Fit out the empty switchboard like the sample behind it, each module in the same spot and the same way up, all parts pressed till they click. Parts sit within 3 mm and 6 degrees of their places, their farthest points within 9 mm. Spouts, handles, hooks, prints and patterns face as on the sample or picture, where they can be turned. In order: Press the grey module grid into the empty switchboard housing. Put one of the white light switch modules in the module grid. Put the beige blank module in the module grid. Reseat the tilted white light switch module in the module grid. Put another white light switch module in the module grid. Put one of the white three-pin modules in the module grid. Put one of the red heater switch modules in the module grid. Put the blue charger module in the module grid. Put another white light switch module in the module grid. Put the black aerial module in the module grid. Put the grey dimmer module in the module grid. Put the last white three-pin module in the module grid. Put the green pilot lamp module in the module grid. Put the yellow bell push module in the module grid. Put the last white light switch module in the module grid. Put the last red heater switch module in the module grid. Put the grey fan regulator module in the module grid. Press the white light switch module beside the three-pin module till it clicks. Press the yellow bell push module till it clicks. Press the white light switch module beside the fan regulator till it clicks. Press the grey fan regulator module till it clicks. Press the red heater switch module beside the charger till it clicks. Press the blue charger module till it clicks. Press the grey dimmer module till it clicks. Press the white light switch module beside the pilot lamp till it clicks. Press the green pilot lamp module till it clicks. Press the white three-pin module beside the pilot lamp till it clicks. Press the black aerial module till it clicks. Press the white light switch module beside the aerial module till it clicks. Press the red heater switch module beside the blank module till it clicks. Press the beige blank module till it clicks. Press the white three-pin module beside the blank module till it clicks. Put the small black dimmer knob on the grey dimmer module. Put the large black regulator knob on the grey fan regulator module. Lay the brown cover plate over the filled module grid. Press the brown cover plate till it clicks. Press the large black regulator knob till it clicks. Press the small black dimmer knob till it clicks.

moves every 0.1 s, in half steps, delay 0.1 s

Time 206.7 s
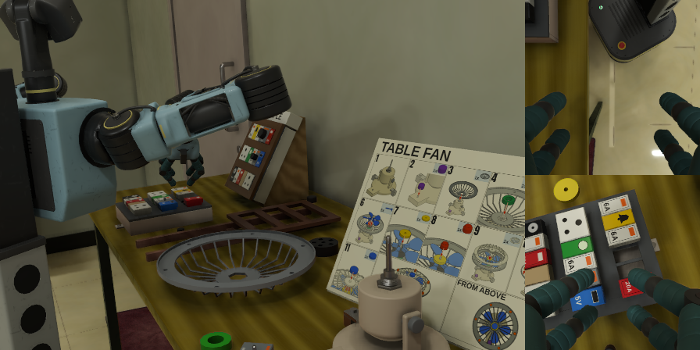C514 R451591629483585550598512513030t519476630i519522629m481522630r481477630e501536535 L361584664511596476409500459078t519547631i519453631m481453631r481547631e285551655

R666514497504534513500
R664514511507534511500i500501501
R664516527507534511500
R660518539509534511500
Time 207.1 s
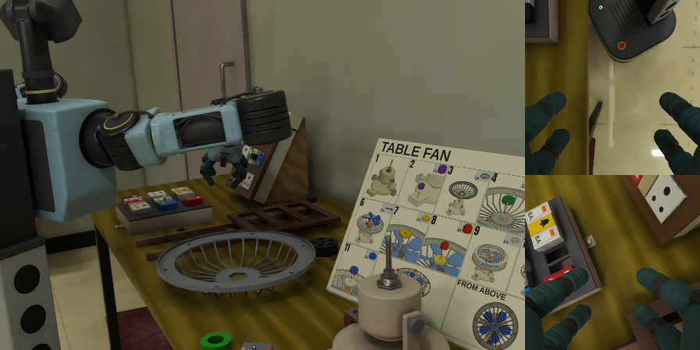C514 R478593630486582555598520495040t519472631i519528631m481528631r481472631e499542524 L361584664511597476409500459078t519547631i519453631m481453631r481547631e285551655

R657518551509534509500
R651520562509534509500e511496552
R648520570511534508500e513494570
R641522575511532508500
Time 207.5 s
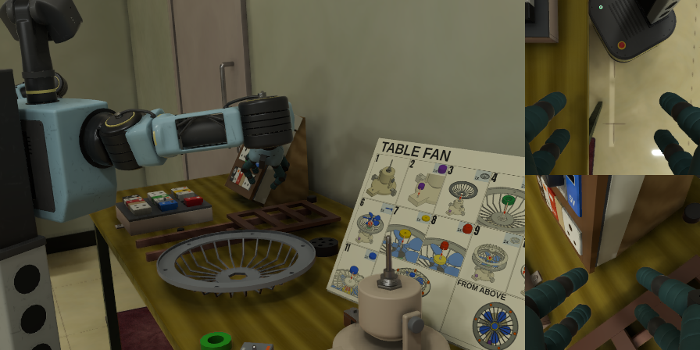C514 R503596639491579561594527478040t519472631i519528631m481528631r481472631e501543531 L361584664511597476409500459078t519547631i519453631m481453631r481547631e285551655

R628524573509530505500
R609526565509526505500
R580530551508520503500
R554530535506514501500
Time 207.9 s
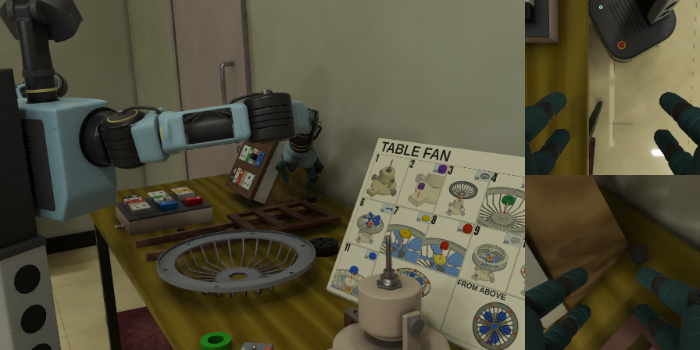C514 R524600650498576565588533465040t519472631i519528631m481528631r481472631e502545544 L361584664511597476409500459078t519547631i519453631m481453631r481547631e285551655

R530524520
hold
hold
hold
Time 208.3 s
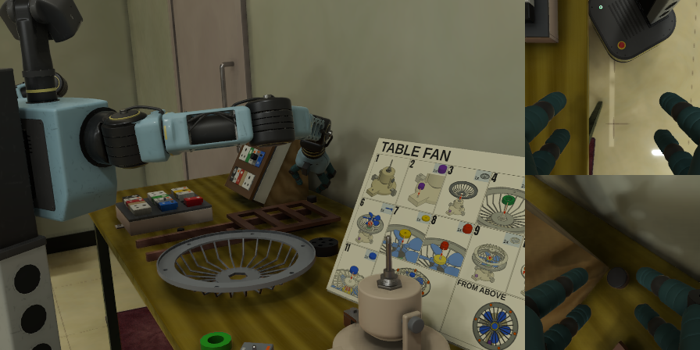C514 R530604654500574567586534462040t519472631i519528631m481528631r481472631e502547547 L361584664511597476409500459078t519547631i519453631m481453631r481547631e285551655

hold
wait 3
R496498499
hold
hold
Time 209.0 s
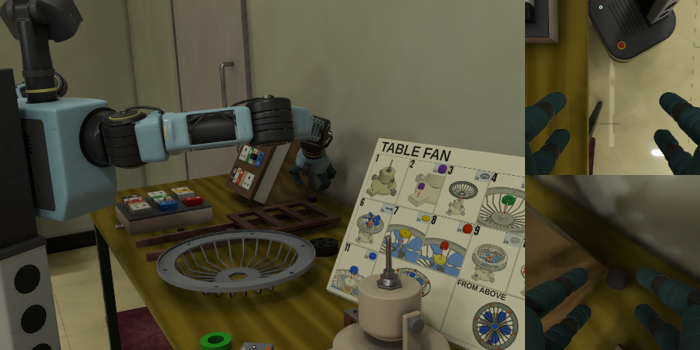C514 R529604654501574567586533462040t519472631i519528631m481528631r481472631e502546547 L361584664511597476409500459078t519547631i519453631m481453631r481547631e285551655

hold
hold
Rt500506502i500497502m500498503r500502503
Rt500527502i500494506m500492507r500507507
Rt500545497i500486508m500487508r500512508
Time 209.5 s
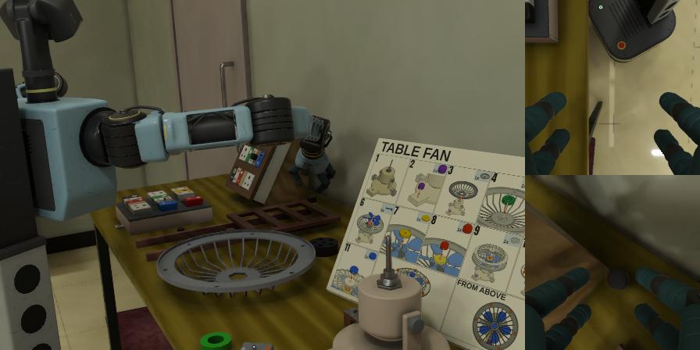C514 R529604654501574567586533462030t519480633i519526633m481527634r481473634e502546547 L361584664511597476409500459078t519547631i519453631m481453631r481547631e285551655

Rt500556484i500485506m500483505r500517505
Ri500489503m500489503r500511503
hold
Rt500513491i500487500m500496500r500504500
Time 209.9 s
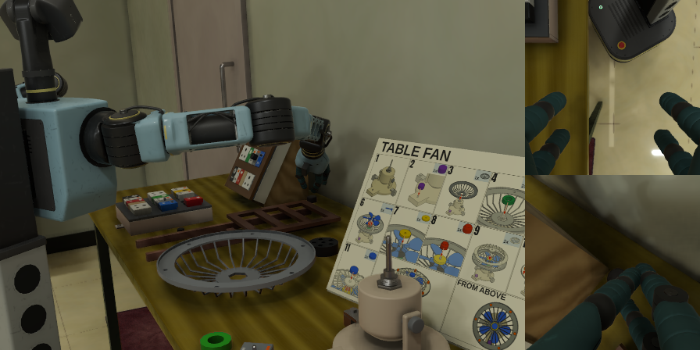C514 R529604654501574567586533462000t519520629i519530641m481513640r481487640e502546547 L361584664511597476409500459078t519547631i519453631m481453631r481547631e285551655

Rt498508493i500485498m500497498r500503498
Rt493499497i500481490m500498490r500502490
Rt488489501i500480476m500501476r500503477
Rt486484501i500487467m500502472r500498470
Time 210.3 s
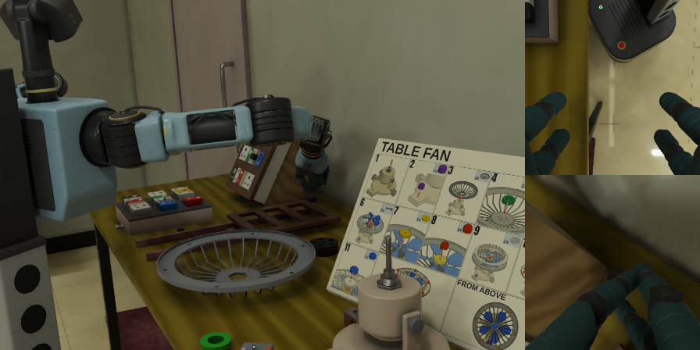C514 R529604654501574567586533462000t513514630i519522637m481509632r481492632e502546547 L361584664511597476409500459078t519547631i519453631m481453631r481547631e285551655

Rt491489500i500493471m500501474r500496477
Rt496492500i500499484m500504487
Rt497495500i500501492r500497495
Rt497497501i500500495m500503497r500497497
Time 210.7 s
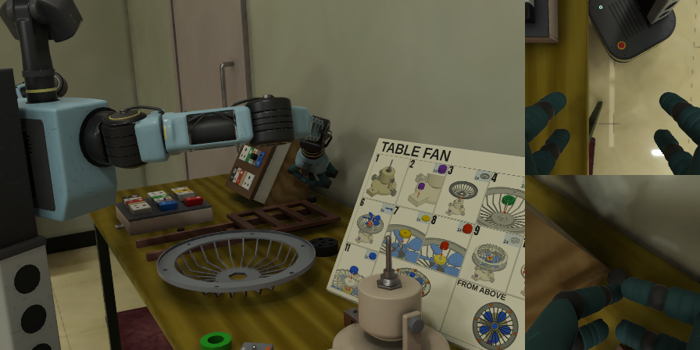C514 R529604654501574567586533462000t503501630i519514610m481512609r481488609e502546547 L361584664511597476409500459078t519547631i519453631m481453631r481547631e285551655

R500502502i500500497m500501497r500499497
R498520514i500499498
R496540530t499502500r500500498
R495552536t499501500i500499499
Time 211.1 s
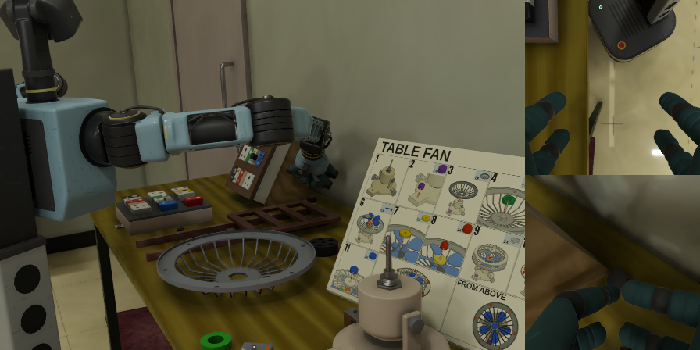C514 R529607656500574567586533462000t502500632i519514607m481512606r481487606e502548550 L361584664511597476409500459078t519547631i519453631m481453631r481547631e285551655

R495550536i500499499
R495536522
R497522510
R498514502e498502512
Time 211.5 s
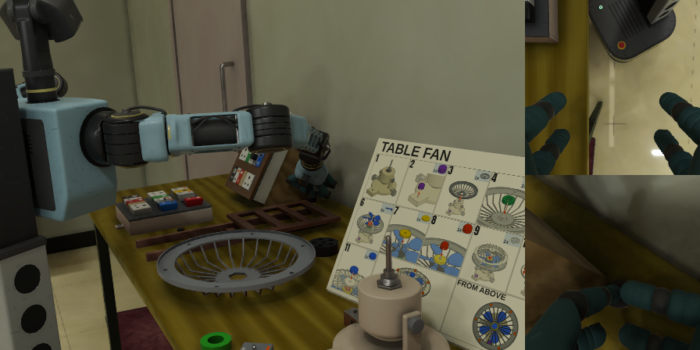C514 R529614661500575567586533462000t501500632i519513606m481512606r481487606e501551556 L361584664511597476409500459078t519547631i519453631m481453631r481547631e285551655

R500510500
Rt500501500
R501506496
R506506487
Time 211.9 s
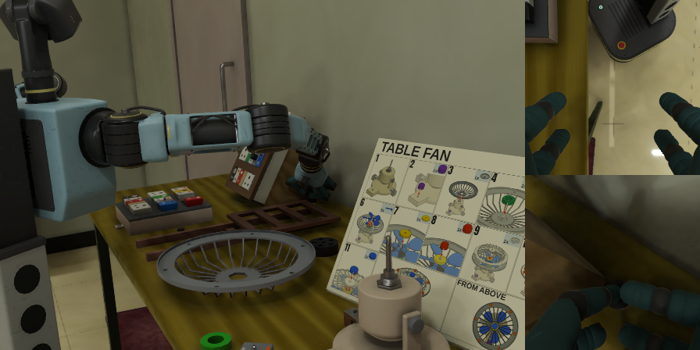C514 R528615661501574567586533462000t501500632i519513606m481512606r481487605e501551556 L361584664511597476409500459078t519547631i519453631m481453631r481547631e285551655

R511506475
R515506464t499501500
R518506458
R518506456t499503499
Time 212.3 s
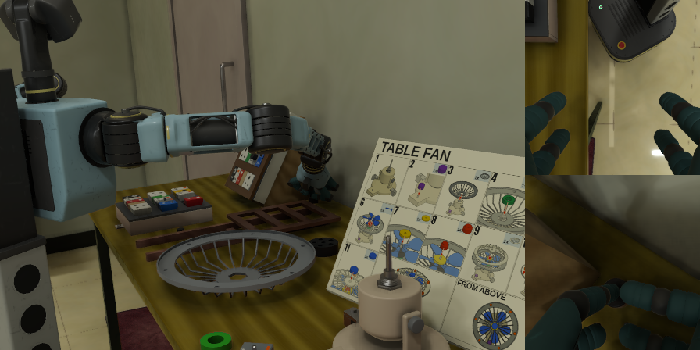C514 R530615657501574567586533462000t502498634i519513606m481512606r481487605e502551552 L361584664511597476409500459078t519547631i519453631m481453631r481547631e285551655

R520506454t499503499
R518506454t499503498
R518506454
R518506456t498504498
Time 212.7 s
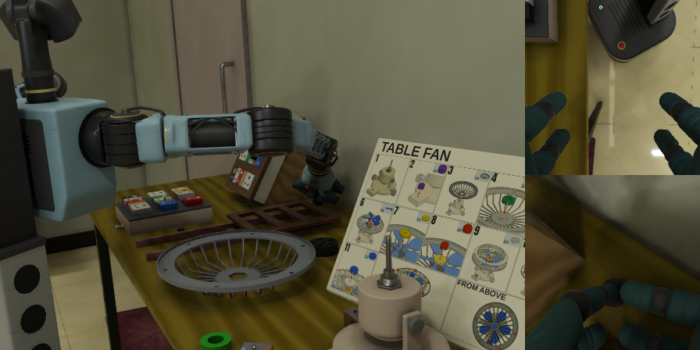C514 R533615650501574567586534462000t502497634i519513606m481512606r481487605e502552546 L361584664511597476409500459078t519547631i519453631m481453631r481547631e285551655

R515506462t498506497
R510506471
R506504483t499505497
R503496492t499505497
